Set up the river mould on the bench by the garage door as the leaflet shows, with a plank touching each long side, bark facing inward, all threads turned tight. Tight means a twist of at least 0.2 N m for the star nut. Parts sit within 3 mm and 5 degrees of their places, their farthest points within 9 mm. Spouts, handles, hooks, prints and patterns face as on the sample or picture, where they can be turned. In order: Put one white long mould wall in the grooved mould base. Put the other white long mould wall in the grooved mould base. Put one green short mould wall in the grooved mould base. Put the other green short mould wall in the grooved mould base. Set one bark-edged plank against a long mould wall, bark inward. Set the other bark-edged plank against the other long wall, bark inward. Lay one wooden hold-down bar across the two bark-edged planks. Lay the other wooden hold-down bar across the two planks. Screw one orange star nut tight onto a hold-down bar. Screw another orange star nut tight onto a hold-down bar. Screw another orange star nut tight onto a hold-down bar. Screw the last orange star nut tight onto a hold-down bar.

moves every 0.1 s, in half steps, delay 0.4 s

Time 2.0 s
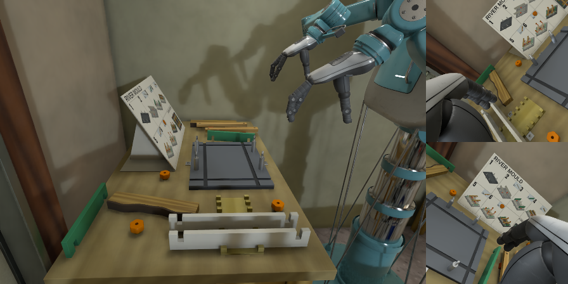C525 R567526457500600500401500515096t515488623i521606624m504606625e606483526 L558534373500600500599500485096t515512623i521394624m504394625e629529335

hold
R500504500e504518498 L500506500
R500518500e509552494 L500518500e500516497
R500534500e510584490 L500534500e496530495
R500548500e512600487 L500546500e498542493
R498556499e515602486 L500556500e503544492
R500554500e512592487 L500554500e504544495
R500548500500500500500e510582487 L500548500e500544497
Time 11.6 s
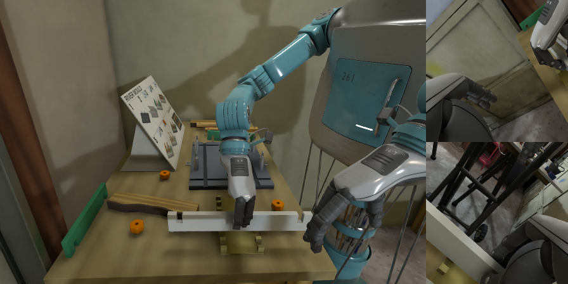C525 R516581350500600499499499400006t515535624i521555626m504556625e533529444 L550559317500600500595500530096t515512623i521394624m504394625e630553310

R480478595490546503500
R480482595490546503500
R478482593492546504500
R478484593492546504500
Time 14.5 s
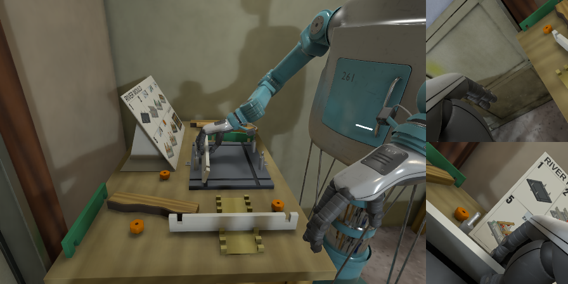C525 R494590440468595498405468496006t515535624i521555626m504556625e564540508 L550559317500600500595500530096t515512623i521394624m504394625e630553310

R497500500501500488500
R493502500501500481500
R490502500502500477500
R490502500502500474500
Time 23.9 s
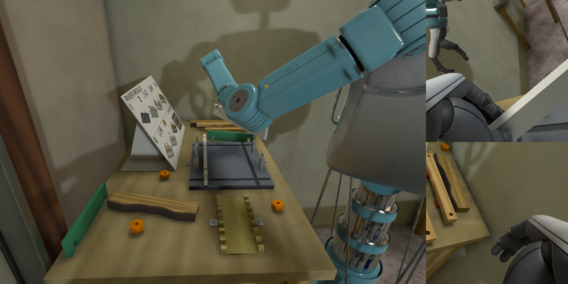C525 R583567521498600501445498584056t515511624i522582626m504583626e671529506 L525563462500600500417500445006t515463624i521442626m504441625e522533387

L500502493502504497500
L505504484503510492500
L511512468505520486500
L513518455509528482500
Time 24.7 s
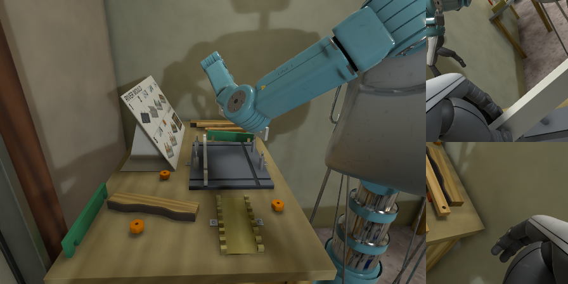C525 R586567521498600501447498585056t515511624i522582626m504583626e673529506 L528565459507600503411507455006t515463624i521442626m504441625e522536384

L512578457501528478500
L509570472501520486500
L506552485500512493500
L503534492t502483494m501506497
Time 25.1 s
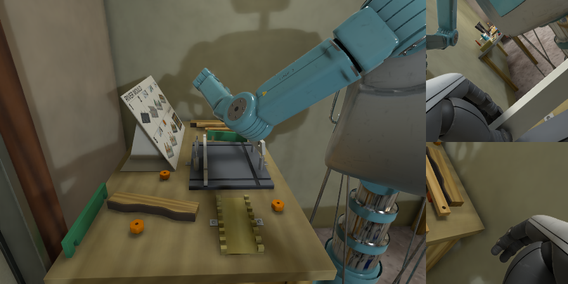C525 R586567521498600501447498585056t515511624i522582626m504583626e673529506 L532575447526596503405526481006t515463624i521442626m504441625e522538380

L500516497500502500500
hold
hold
hold
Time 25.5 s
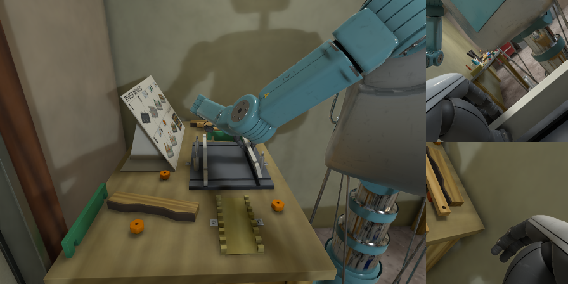C525 R586567521498600501447498585056t515511624i522582626m504583626e673529506 L534588442536593500407536493006t515463624i521442626m504441625e525539383

L500500500
hold
L500506503497498500500
L500510503
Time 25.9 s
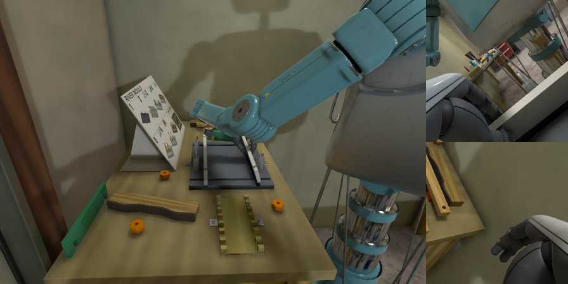C525 R586567521498600501447498585056t515511624i522582626m504583626e673529506 L534589441536593500407536494006t515463625i521442626m505441625e525539383

L496510502
L492506501
L492504501500500503500
L494502501498498506500
L502502501499498512500
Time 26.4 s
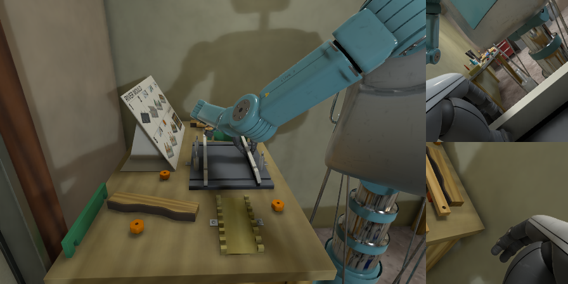C525 R586567521498600501447498585056t515511624i522582626m504583626e673529506 L534591442535593499407535492006t515463625i521442626m505441625e525539385

L507502500499500519500
L510500500499500524500
L510502500498500526500
L510502500499500524500
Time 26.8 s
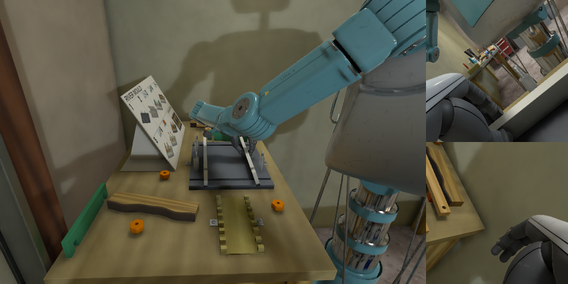C525 R586567521498600501447498585056t515511624i522582626m504583626e673529506 L532592442533594499406533492006t515463625i521443626m505441625e525539384

L510502500499500522500
L508502499500500517500
L506502499499500512500
Lt503482493
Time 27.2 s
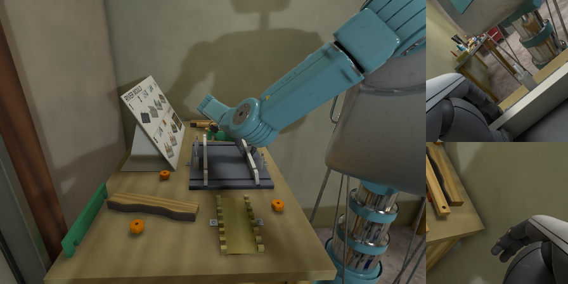C525 R586567521498600501447498585056t515511624i522582626m504583626e673529506 L534592442516599498402516492006t515463625i521442626m505441625e525541379

hold
hold
Lt502491497i500507497m500503499
L500500500t500500501i500501500m500501500
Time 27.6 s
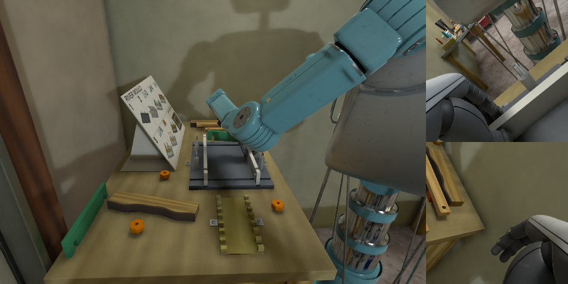C525 R586567521498600501447498585056t515511624i522582626m504583626e673529506 L535592442505600498400504491006t515463625i521443626m505441625e525542377

Lt500501500i500499500m500499500
L500498500t500501500i500498500m500498500
L500488500t500501500i500498500m500497500
L499474502500498500500t500499500i500501500m500501500
L498452509499492502500t500505499i500495500m500495500
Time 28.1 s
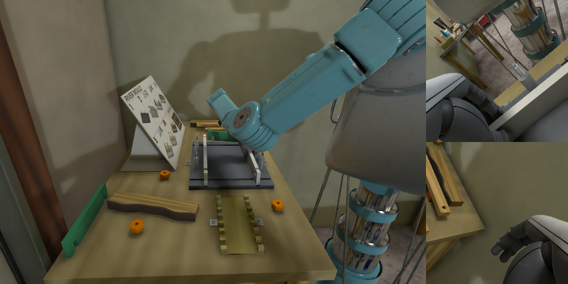C525 R586567521498600501447498585056t515511624i522582626m504583626e673529506 L535592442505600498400505492009t515465625i521442626m505441625e525542377

L495434521499484502500t500509499i500492499m500491500
L488436543502468501500
L484454563502452501500t501505500m499496500
L481480576502444501500m499501500
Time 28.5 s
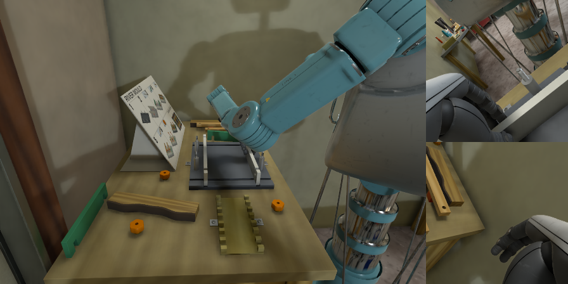C525 R586567521498600501447498585056t515511624i522582626m504583626e673529506 L535587443504600497401504489012t514466625i521440626m505439625e524541377

L480500577500442503500
L480512577500440503500
L479514576500440503500
L479514576500440503500
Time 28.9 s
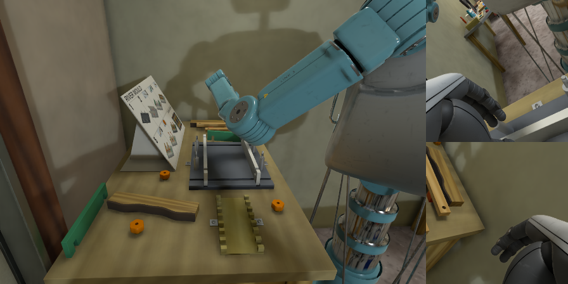C525 R586567521498600501447498585056t515511624i522582626m504583626e673529506 L531577454504600499408503460028t515474624i521432625m504431625e523539381

L480514577500440503500
L480516577500442503500
L479516576500442503500
L480514570499446504500
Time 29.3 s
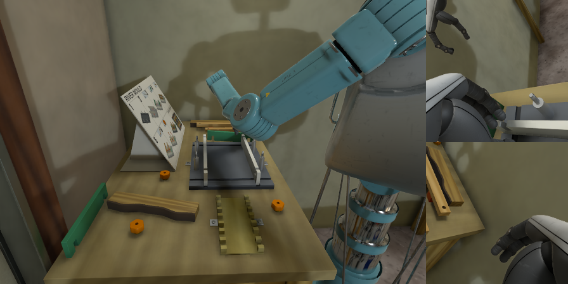C525 R586567521498600501447498585056t515511624i522582626m504583626e673529506 L527579470503600500434501425027t515474624i521432625m504432625e527539387

L485512561499454504500
L489508544502466504500
L494506528502478501500
L496504512502490501500
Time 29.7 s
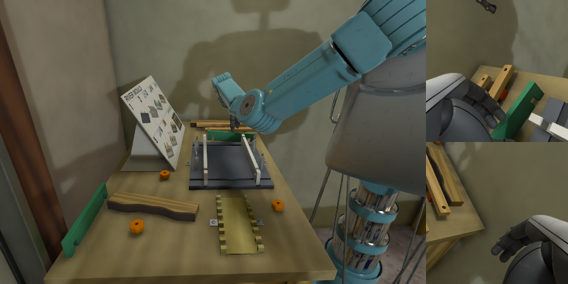C525 R586567521498600501447498585056t515511624i522582626m504583626e673529506 L523582486502600499469500405027t515474624i521432625m504432625e532537396

hold
hold
hold
L500512500499500502500
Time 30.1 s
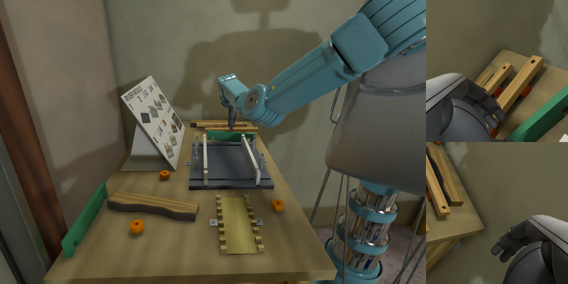C525 R586567521498600501447498585056t515511624i522582626m504583626e673529506 L522583493501600500487500401027t515474624i521432625m504432625e534536400

L500526500
L500538500
L500544500t500497500i500502500m500502500e500500503
L500540500t500495500i500504500m500504500e498496503
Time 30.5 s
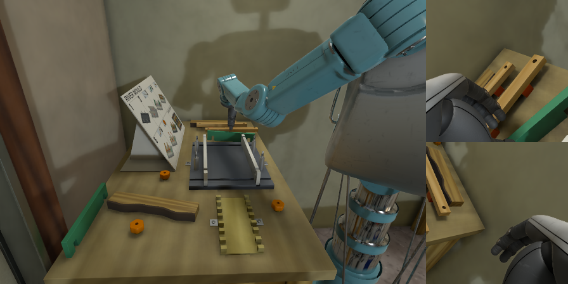C525 R586567521498600501447498585056t515511624i522582626m504583626e673529506 L521584493500600500487500401027t515474624i521432625m504432625e535536400

L498530499t500495500m500504500e498496503
L500516500t500495500i500504500m500504500e499498502
Lt500496500i500504500m500504500
Lt500496500i500504500m500504500
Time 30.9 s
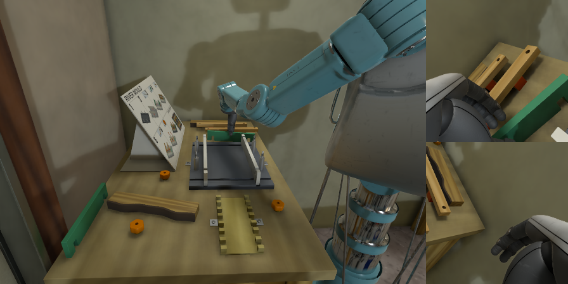C525 R586567521498600501447498585056t515511624i522582626m504583626e673529506 L521592493500600500487499401023t515472624i521434625m504434625e535536401

Lt500496500i500504500m500504500
Lt500496500i500504500m500504500
Lt500495500i500504500m500505500
Lt500499500i500501500m501500500
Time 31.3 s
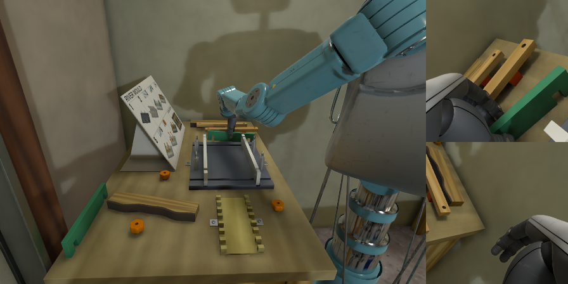C525 R586567521498600501447498585056t515511624i522582626m504583626e673530506 L521594493500600500487500401013t516467624i521439625m504439625e535536401

Lt500492498i500503499m501502499
Lt501485495i500507497m500504498
Lt502481492i499511495m500506497
L500494500i499511496
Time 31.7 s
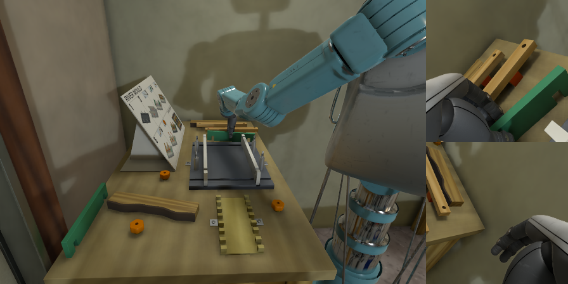C525 R586567521498600501447498585056t515511624i522582626m504583626e673529506 L521594493500600500487500401009t516465625i521441626m504442626e535536401

L500484500t501482493i499512496m500508497
L500468500
L500460500e483492493
L500464500
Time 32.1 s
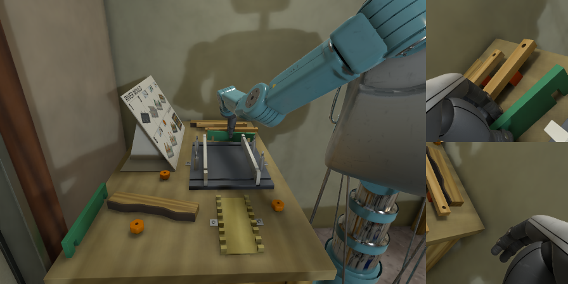C525 R586567521498600501447498585056t515511624i522582626m504583626e673529506 L521594493500600500487500401006t516463624i521442625m504442625e535536401

L502476501
L500488500
hold
hold
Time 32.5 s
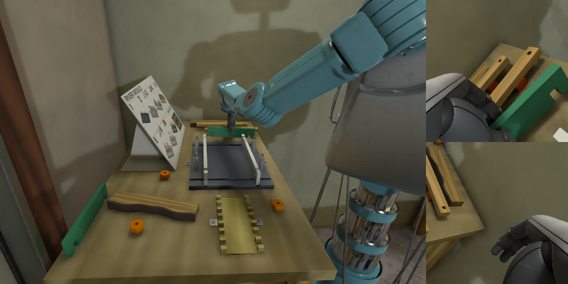C525 R586567521498600501447498585056t515511624i522582626m504583626e673529506 L521587493500600500487500401006t516463624i521442625m503442625e532535400

hold
L498492496500498500500
L494484488
L489472472501496498500
L484462458503492500500
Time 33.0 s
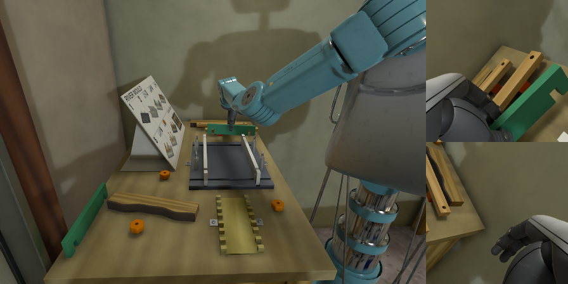C525 R586567521498600501447498585056t515511624i522582626m504583626e673529506 L521586493500600500487500401006t516463624i521442625m503442625e532535400

L476460442504490498500
L472466434504488498500
L472484437504488498500
L478502449503490500500
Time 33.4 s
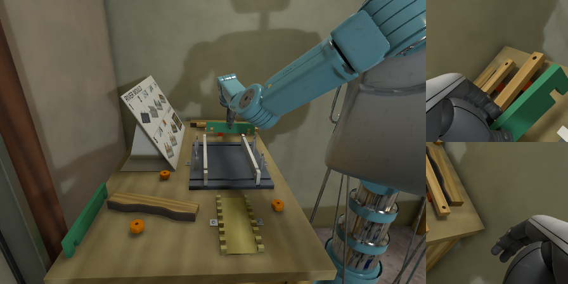C525 R586567521498600501447498585056t515511624i522582626m504583626e673529506 L519580487500600501490501400006t516463624i521442625m503442625e529537393

L485516467
L494518485500498500500
L498512496
hold
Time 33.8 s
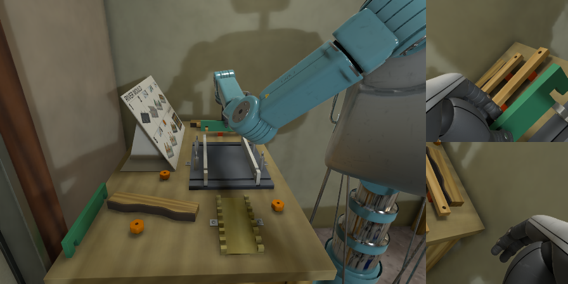C525 R586567521498600501447498585056t515511624i522582626m504583626e673529506 L514576475500600504498504400006t516463624i521442625m503442625e524541380

hold
hold
L500502500
L500502500503502500500
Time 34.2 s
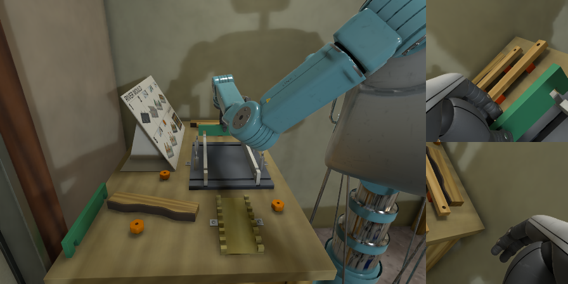C525 R586567521498600501447498585056t515511624i522582626m504583626e673529506 L513579473500600504499504400006t516463624i521442625m503442625e525542377

L503502500
L501504498
L500512500502500501500
L500520500t500483494
L500524500
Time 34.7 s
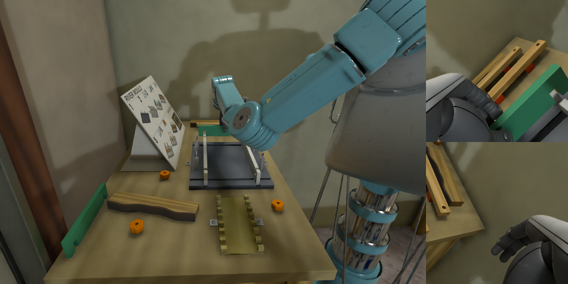C525 R586567521498600501447498585056t515511624i522582626m504583626e673529506 L513579473501600505498505400006t516463624i521442625m503442625e525542377

L500522500
L500514500
hold
hold
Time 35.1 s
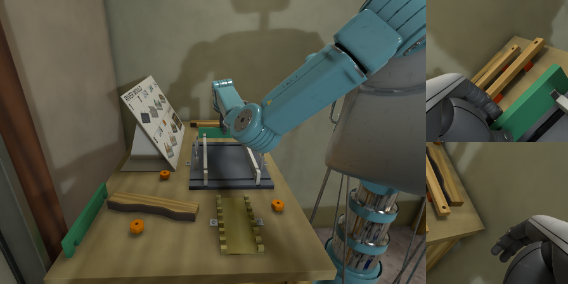C525 R586567521498600501447498585056t515511624i522582626m504583626e673529506 L513583473500600506498506400006t515463624i521442625m503443625e526543376

hold
L500500500498498499500
L502502501
L502510501500498500500
L500516500
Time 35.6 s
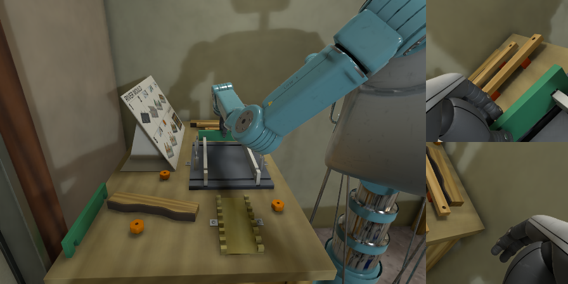C525 R586567521498600501447498585056t515511624i522582626m504583626e673529506 L513585473500600506498506400006t515463624i521442625m503443625e526544376

L500512500
hold
hold
hold
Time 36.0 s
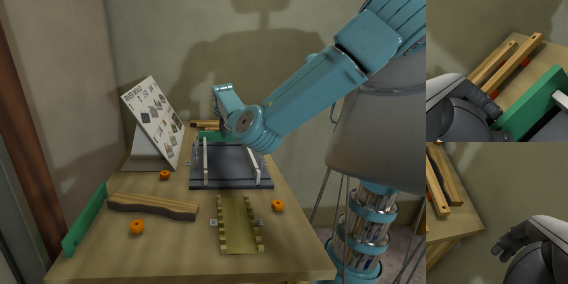C525 R586567521498600501447498585056t515511624i522582626m504583626e673529506 L513587473500600506500506400006t515463624i521442625m503443625e527544377

hold
L500502500497500500500
L500504500494500501500
L500508500491500498500
L500510497491500498500
L500510497493500500500
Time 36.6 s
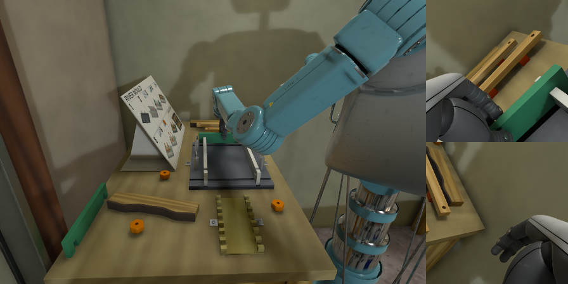C525 R586567521498600501447498585056t515511624i522582626m504583626e673529506 L513588473500600505500505400006t515463624i521442625m503443625e527544377

L498510499496500499500
L499508504
L500506507
L500506507
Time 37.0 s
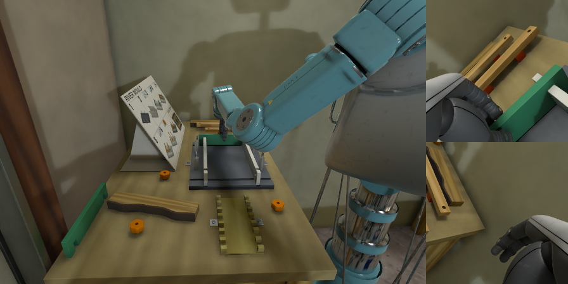C525 R586567521498600501447498585056t515511624i522582626m504583626e673529506 L513590473501600499500499400006t515463624i521442625m503443625e527543379

L501506506502500501500
L502502501507500500500
L501504496510500500500
L501504496510500500500
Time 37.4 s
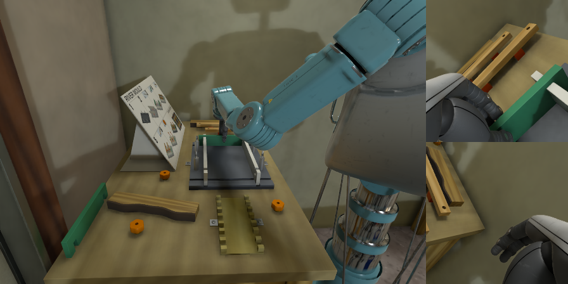C525 R586567521498600501447498585056t515511624i522582626m504583626e673529506 L513591473501600498500498400006t515464624i521442625m503443625e527543381

hold
L500502497
hold
hold
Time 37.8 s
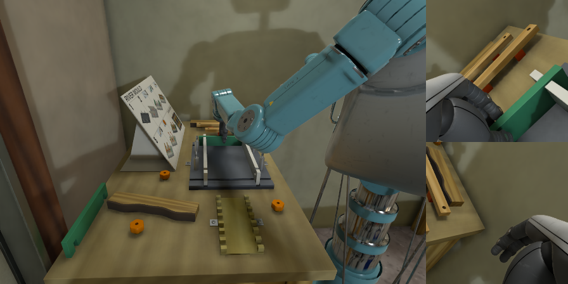C525 R586567521498600501447498585056t515511624i522582626m504583626e673529506 L513591473501600504500504400006t515464625i521443625m503443625e528544378

L500504500t501477491i500514494m501508496
L501508498501500498500t503466483i499521490m501512494
L501512498t504461480i498524488m501513493
L500516497t504461479i498525487m501514492
L501520496
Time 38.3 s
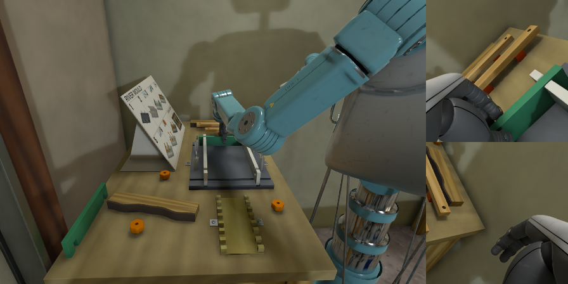C525 R586567521498600501447498585056t515511624i522582626m504583626e673529506 L513591473501600505500505400006t515464624i521443625m503443625e528545377

L501522496
hold
Lt506461478m503512494
L498522496497500500500
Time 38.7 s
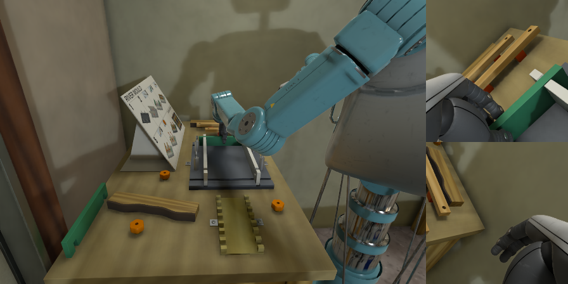C525 R586567521498600501447498585056t515511624i522582626m504583626e673529506 L513592473501600506500506400005t515463624i521443625m502444625e528545377

hold
L500522497
L500518497498500499500
L501508498500500500500
L500504500501500498500t502479492i500513495m501507497
L500502500t500501500i500501500m500501500
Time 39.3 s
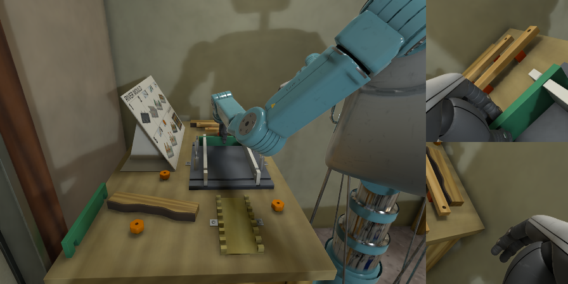C525 R586567521498600501447498585056t515511624i522582626m504583626e673529506 L513592473501600506500506400005t515462624i520443625m503443625e528545377

Li500499500m500499500
Lt500501500i500499500m500499500
L500496500t500501499i500498499m500498499
L500482500t500502500i500498500m500497500
L498460496500498500500t500506500i500495500m500495500
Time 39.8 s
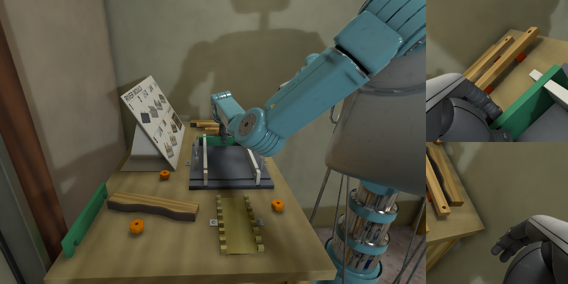C525 R586567521498600501447498585056t515511624i522582626m504583626e673529506 L513592473502600507500507400008t515464624i520442625m503442625e528545376

L493436490500494500500t500509500i500491500m500492500
L476432472500482500500t500507500i500494500m501494500
L455448447499466502500i501497500m501496500
L440468426499454502500
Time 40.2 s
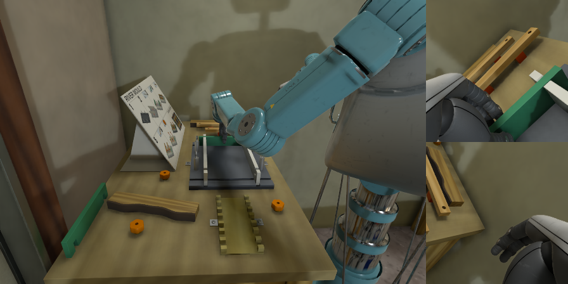C525 R586567521498600501447498585056t515511624i522582626m504583626e673529506 L513590473502600507500507400012t515466624i520439625m503439625e527545376

L435478417500448500500
L433484416498446499500
L433490416498446499500
L430496416497446500500
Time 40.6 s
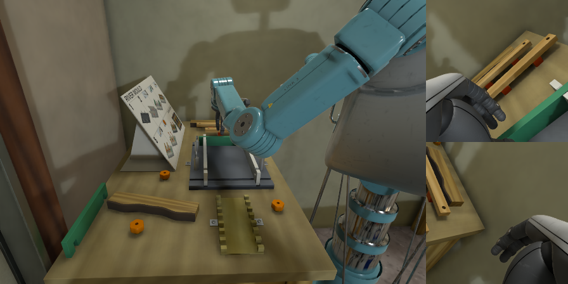C525 R586567521498600501447498585056t515511624i522582626m504583626e673529506 L506577465500600507517507402026t515474624i521432625m504433625e524544367

L430500416497446500500
L431500414497446500500
L433502416498446499500
L432502417498446499500
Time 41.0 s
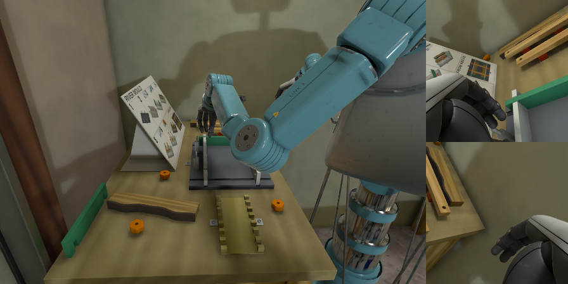C525 R586567521498600501447498585056t515511624i522582626m504583626e673529506 L492574447498600506553506416027t515474624i521432625m504432625e525546355

L430504416497446500500
L431506414497446500500
L431508414498446499500
L430510416498450499500
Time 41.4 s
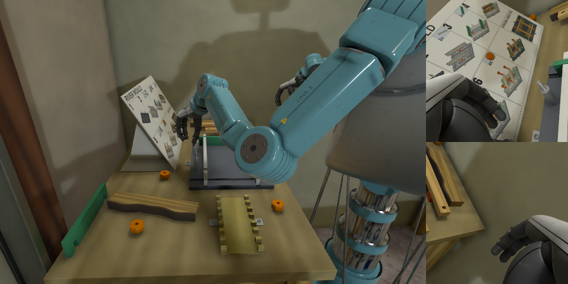C525 R586567521498600501447498585056t515511624i522582626m504583626e673529506 L477574429497600504582505443027t515474624i521432625m504432625e526546347

L432512417499456502500e491490486
L432512417499468502500
L431512414498480499500
L431510414500488497500
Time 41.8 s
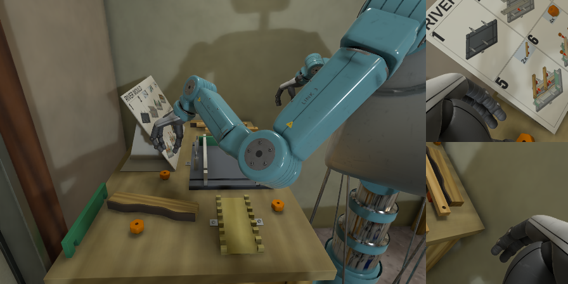C525 R586567521498600501447498585056t515511624i522582626m504583626e673529506 L463576411497600502598503479027t515474624i521432625m504432625e527546345

L430510416
L430510416500496500500
L431510414498496499500
L435512420498496499500
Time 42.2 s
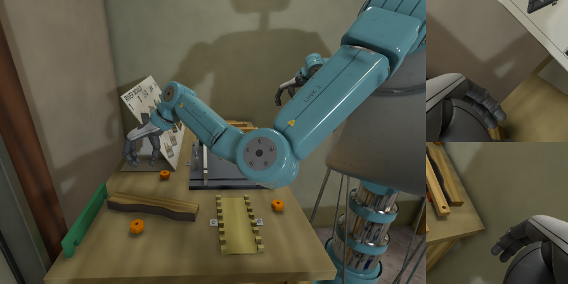C525 R586567521498600501447498585056t515511624i522582626m504583626e673529506 L448578393497600500600503499027t515474624i521432625m504432625e524542340

L440514426500496500500
L452512440500496500500
L467510461
L483508480
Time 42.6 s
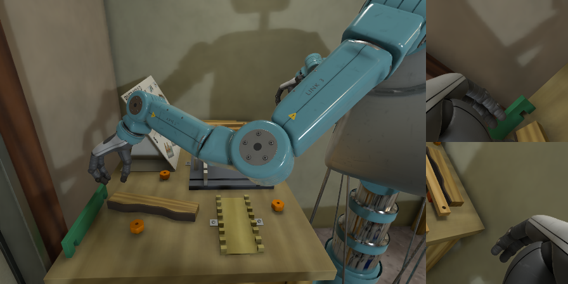C525 R586567521498600501447498585056t515511624i522582626m504583626e673529506 L434581376499600500600501503027t515474624i521432625m504432625e520537336

hold
hold
hold
hold
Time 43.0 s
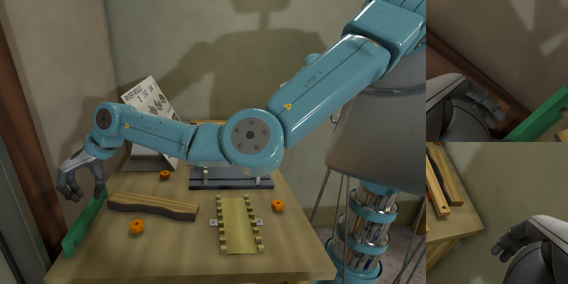C525 R586567521498600501447498585056t515511624i522582626m504583626e673529506 L425583365499600500600501505027t515474624i521432625m504432625e517534337

hold
L500502503
hold
L499500502
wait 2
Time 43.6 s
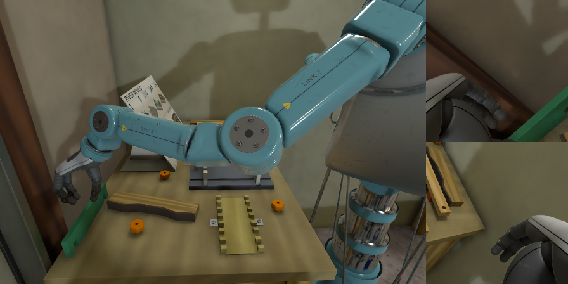C525 R586567521498600501447498585056t515511624i522582626m504583626e673529506 L425583365499600500600501505027t515474624i521432625m504432625e517534337

hold
L500512500501500498500
L500524500
L500538500
L498542499500498500500t500498500i500502500m500502500
L500540500t500495500i500504500m500505500
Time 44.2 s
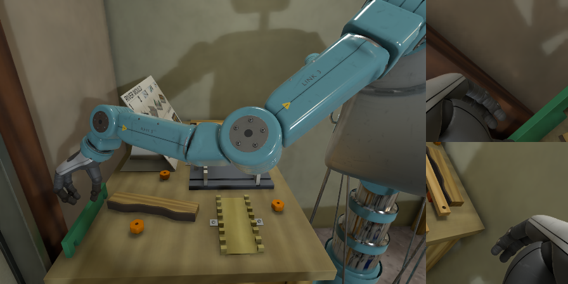C525 R586567521498600501447498585056t515511624i522582626m504583626e673529506 L424584365499600500600501505027t515474624i521432625m504432625e516534338

L500530500i500504500
L501516498t500496500i500505500m500505500
Lt500496500i500505500m500505500
L500502500i500505500m500505500
